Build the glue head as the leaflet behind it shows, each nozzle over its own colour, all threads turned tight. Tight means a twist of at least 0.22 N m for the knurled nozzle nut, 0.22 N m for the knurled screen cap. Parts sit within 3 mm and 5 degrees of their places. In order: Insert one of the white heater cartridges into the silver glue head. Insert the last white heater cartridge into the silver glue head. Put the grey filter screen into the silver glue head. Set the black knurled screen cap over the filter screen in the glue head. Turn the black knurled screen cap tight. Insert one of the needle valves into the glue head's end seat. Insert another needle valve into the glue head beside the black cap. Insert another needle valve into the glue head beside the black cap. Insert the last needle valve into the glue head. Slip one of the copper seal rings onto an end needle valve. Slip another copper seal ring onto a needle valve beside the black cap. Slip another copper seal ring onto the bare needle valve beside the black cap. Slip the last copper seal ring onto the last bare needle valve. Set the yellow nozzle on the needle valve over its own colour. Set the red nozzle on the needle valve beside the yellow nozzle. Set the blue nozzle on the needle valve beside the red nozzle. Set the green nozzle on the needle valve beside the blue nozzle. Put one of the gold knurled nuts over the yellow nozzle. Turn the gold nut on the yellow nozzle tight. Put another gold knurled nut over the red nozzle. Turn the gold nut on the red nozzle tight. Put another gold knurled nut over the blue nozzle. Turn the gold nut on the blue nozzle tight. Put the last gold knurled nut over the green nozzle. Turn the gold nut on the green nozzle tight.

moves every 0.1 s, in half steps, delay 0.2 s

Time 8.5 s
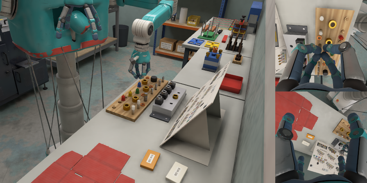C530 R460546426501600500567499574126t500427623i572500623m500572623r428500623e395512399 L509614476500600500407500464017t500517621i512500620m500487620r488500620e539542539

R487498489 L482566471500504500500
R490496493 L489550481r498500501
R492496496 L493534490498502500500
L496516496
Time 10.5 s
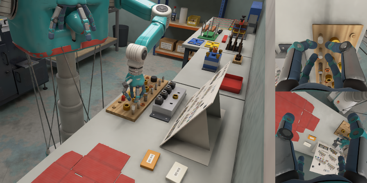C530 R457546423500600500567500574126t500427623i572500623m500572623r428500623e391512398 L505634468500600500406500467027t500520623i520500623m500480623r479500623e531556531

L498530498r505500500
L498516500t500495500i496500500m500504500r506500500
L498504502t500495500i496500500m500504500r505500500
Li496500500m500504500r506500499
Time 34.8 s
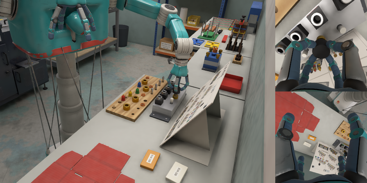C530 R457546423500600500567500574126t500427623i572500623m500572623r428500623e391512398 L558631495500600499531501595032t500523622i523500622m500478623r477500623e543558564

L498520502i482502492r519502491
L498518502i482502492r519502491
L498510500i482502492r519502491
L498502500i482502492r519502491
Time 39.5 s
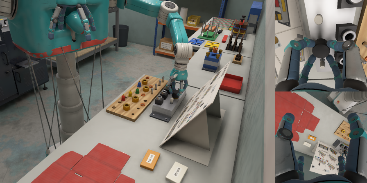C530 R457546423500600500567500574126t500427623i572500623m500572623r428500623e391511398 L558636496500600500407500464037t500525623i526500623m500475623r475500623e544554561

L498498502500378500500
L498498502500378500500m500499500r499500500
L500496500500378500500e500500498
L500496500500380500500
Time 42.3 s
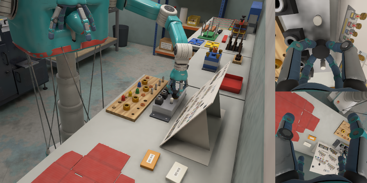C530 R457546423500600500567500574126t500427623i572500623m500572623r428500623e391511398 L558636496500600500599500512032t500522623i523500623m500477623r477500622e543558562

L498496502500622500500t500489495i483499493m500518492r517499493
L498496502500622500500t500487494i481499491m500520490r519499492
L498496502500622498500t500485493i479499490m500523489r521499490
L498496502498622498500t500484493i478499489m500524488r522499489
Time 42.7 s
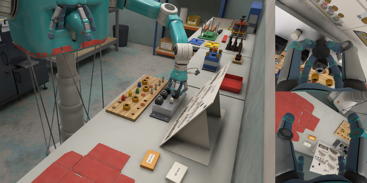C530 R457546423500600500567500574126t500427623i572500623m500572623r428500623e391511398 L558636495500600500563501422032t500522623i523500623m500477623r477500622e543556561

L498496502500622500500i478499489r522499490
L498496502500620500500i478499489r522499490
L498496502500622500500i478499489r522499490
L498496502500622500500
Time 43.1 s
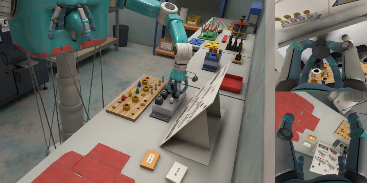C530 R457546423500600500567500574126t500427623i572500623m500572623r428500623e391511398 L558636495500600500479500402032t500522623i522500623m500477623r477500622e543555561

L498496502500622498500
L498496502500622498500
L500496502500622500500
L500496502500622500500
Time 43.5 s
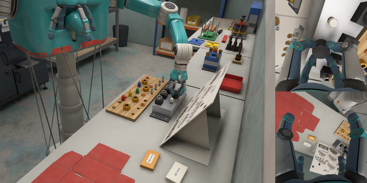C530 R457546423500600500567500574126t500427623i572500623m500572623r428500623e391511398 L558636495500600500410500456032t500522623i523500623m500477623r477500623e544554561

L500496502500622500500
L500496502500622500500t500492496i488499495m500512495r511499495
L500496502500622500500t500500499i499500500m500501500r501500500
L500496502498596500500t500502500i501500500m500499500r499500500
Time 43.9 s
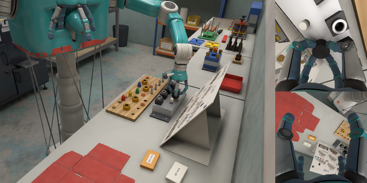C530 R457546423500600500567500574126t500427623i572500623m500572623r428500623e391511398 L558636495500600500409500542032t500522623i523500623m500477623r477500623e544553560

L500496502498548500500t500502500i502500500m500498500r497500500
Lt500503500i503500500m500497500r497500500
Lr497500500
Li501500499
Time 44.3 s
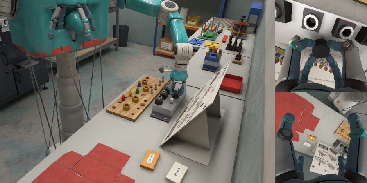C530 R457546423500600500567500574126t500427623i572500623m500572623r428500623e391511398 L558636496500600500445500583037t500525623i526500624m500475623r475500623e544553560

L498496500500474500500t500501500
L498496500500426500500i501500500
L496498500500392500500m500499500
L496498502500380500500e500500500
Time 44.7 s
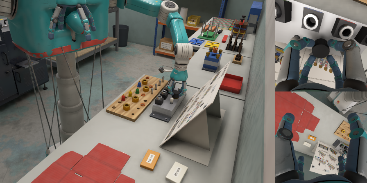C530 R457546423500600500567500574126t500427623i572500623m500572623r428500623e391511398 L558636495500600500433500575041t500527623i527500623m500473623r473500623e544553560

L498498502500378500500r499500500
L500496500500378500500
L498496500500378502500
L498496500500378500500
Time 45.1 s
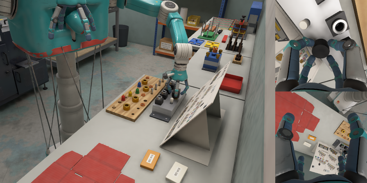C530 R457546423500600500567500574126t500427623i572500623m500572623r428500623e391511398 L558636496500600500400500496042t500527623i528500623m500472623r472500623e544554560

L500498502500378500500
L498498502500378500500
L498498502500378500500
L498498500500380500500
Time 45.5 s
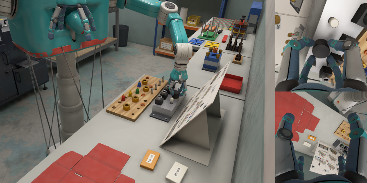C530 R457546423500600500567500574126t500427623i572500623m500572623r428500623e391511398 L558636495500600500441500419042t500527623i528500623m500472623r472500623e543555561

L498498500500380500500
L500496502500378500500
L500496502500378500500e500500502
L498498502500378500500
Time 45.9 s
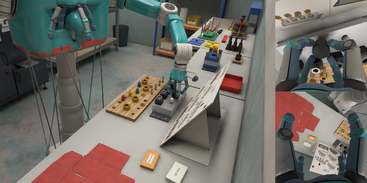C530 R457546423500600500567500574126t500427623i572500623m500572623r428500623e391511398 L558636495500600500526500403042t500527623i528500623m500472623r472500623e543556561

L498498500500380500500
L498498502500380500500
L500496502500378500500
L500496502500378500500
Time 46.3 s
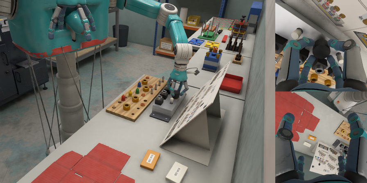C530 R457546423500600500567500574126t500427623i572500623m500572623r428500623e391511398 L558636495500600500591500459042t500527623i528500623m500472623r472500623e543557562

L498496500500378500500
L498498500500378500500
L498498500500378500500t500495500i495500500m500506500r505500500
L500496502498378500500
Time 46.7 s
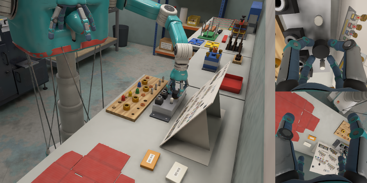C530 R457546423500600500567500574126t500427623i572500623m500572623r428500623e391511398 L558636496500600500593500536042t500527623i528500623m500472623r472500623e543558562

L500496502498406500500i495500500
L498496502500452500500t500501500i494500500m500501500r505500500
Lt500499500i498500499m500502499r501500500
Lt500493497i491500496m500511495r509500496
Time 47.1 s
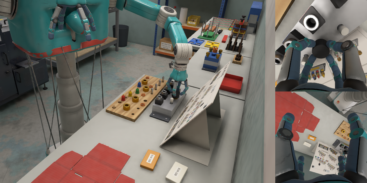C530 R457546423500600500567500574126t500427623i572500623m500572623r428500623e391511398 L558636496500600500534500594035t500524623i524500624m500475624r476500623e542560563

Lt500487495i482500491m500520491r518500492
L500498500500528500500t500486494i479500490m500522490r520500490
L500498502500574500500t500489496i484500493m500518493r516500493
L500496502500608500500
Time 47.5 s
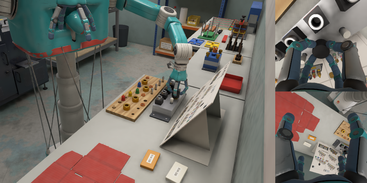C530 R457546423500600500567500574126t500427623i572500623m500572623r428500623e391511398 L558636496500600500534500594032t500522623i523500623m500477623r477500623e542560563

L498498502500620500500
L498498502500620500500
L498498502500622500500
L498498502500622500500e504484494
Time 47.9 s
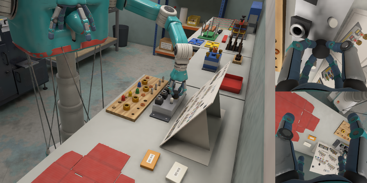C530 R457546423500600500567500574126t500427623i572500623m500572623r428500623e391511398 L558636496500600500590500543032t500522623i522500623m500477623r477500623e543559562

L498498502500622498500
L498498502498622498500t500488495i483500493m500518492r517500493
L498498502500622500500t500489495i484500493m500517492r516500493
L498498502500622500500t500488495i483500493m500518492r517500493
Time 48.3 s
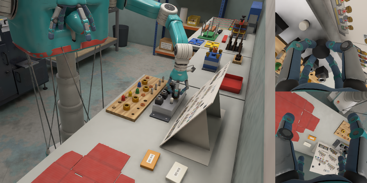C530 R457546423500600500567500574126t500427623i572500623m500572623r428500623e391511398 L558637495500600500590500457032t500522623i522500623m500477623r477500623e543556561

L498498502500622500500t500487493i481500491m500520490r519500491
L498496502500622500500t500485493i479500490m500522489r521500490
L498496502500622498500t500484492i478500489m500523488r522500489
L498496502500620498500
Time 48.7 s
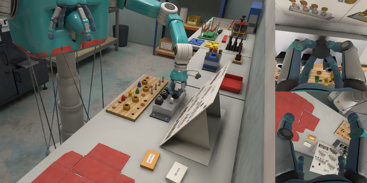C530 R457546423500600500567500574126t500427623i572500623m500572623r428500623e391511398 L558637495500600500522500403032t500523623i522500623m500477623r477500623e543555561

L498496502500622500500
L498496502500622500500
L498496502500622500500
L498496502500622500500
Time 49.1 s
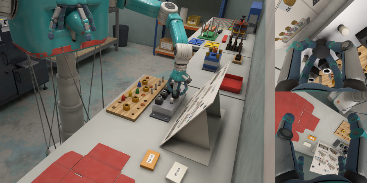C530 R457546423500600500567500574126t500427623i572500623m500572623r428500623e391511398 L558637495500600500447500415032t500522623i522500623m500477623r477500622e543554561

L498496502500622500500
L498496502500622498500
L500496502500620498500
L500496502500622500500t500492497i488500496m500512496r511500496
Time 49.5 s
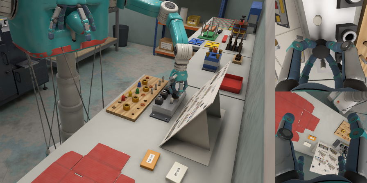C530 R457546423500600500567500574126t500427623i572500623m500572623r428500623e391511398 L558637495500600500400500499032t500522622i522500623m500477623r477500622e544554560

L500496502500622500500t500500501i499500500m500501500r501500500
L500496502500594500500t500502500i501500500m500499500r499500500
L500496502500548500500t500502500i502500500m500498500r497500500
Lt500503499i502500499m500498499
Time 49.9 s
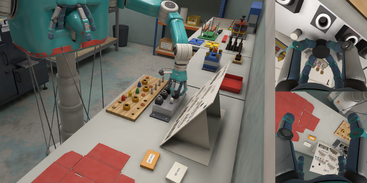C530 R457546423500600500567500574126t500427623i572500623m500572623r428500623e391511398 L558637495500600500435500576034t500524623i524500623m500476624r476500623e544553560

L498498502
Lt500501500
L498498502500472500500m500499500
L498496500500426500500
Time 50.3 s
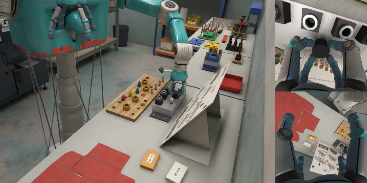C530 R457546423500600500567500574126t500427623i572500623m500572623r428500623e391511398 L558637496500600500445500584039t500527623i526500623m500474623r474500623e544553560

L498496500500392500500
L498498500500380500500
L498498500500378500500i501500500m500499500r499500500
L498496500498378500500
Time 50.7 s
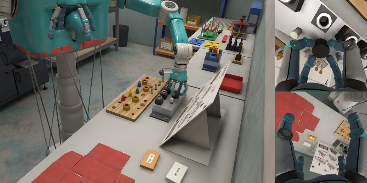C530 R457546423500600500567500574126t500427623i572500623m500572623r428500623e391511398 L558637496500600500408500540039t500526623i526500623m500474623r474500623e544554560

L498496500498378500500t500501500e502498498
L500496502500378500500m500499500r499500500
L500496502500378500500
L498498502500378500500t500501500
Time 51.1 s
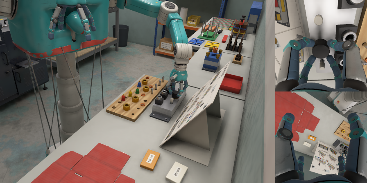C530 R457546423500600500567500574126t500427623i572500623m500572623r428500623e391512398 L558637495500600500412500453041t500527623i527500623m500473623r473500623e544554560

L498498502500380500500i501500500
L498498500500380500500
L498498500500378500500
L498498502500378500500
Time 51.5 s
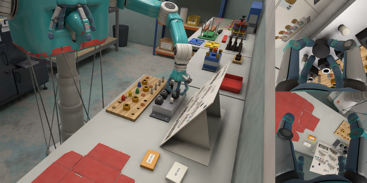C530 R457546423500600500567500574126t500427623i572500623m500572623r428500623e391512398 L558637496500600500470500405042t500528623i527500623m500472623r472500623e544554561

L500498502500378500500
L500496500498378500500
L498496500498378500500
L498498502500378502500
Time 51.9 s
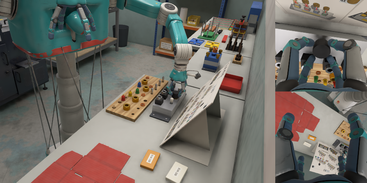C530 R457546423500600500567500574126t500427623i572500623m500572623r428500623e391512398 L558637496500600500565500424042t500528623i528500623m500472623r472500623e543556561

L498498502500378502500
L498498502500380500500
L500496500500380500500
L500496500500378500500
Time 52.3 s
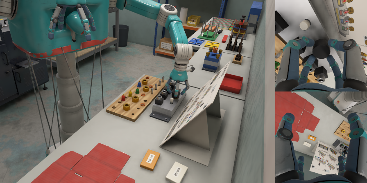C530 R457546423500600500567500574126t500427623i572500623m500572623r428500623e391512398 L558637496500600500600500503042t500528623i528500623m500472623r472500623e543558562

L498498502500378502500t500495500i496500500m500504500r505500500
L498496502500378502500
L500496502500404500500m500504500
L500496500500454500500t500495500i496500500m500504500r499500500
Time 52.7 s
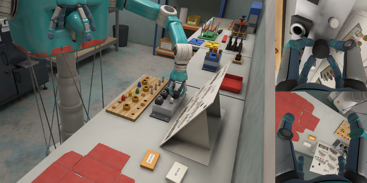C530 R457546423500600500567500574126t500427623i572500623m500572623r428500623e391512398 L558637496499600500560500580039t500526623i527500623m500474623r474500623e542560563

L498498500500488500500t500499500i499500500m500501500r501500500
Lt500494497i491500496m500510496r510500496
Lt500488494i483500492m500518492r519500492
L498498500500528500500i484500493m500517493r517500493
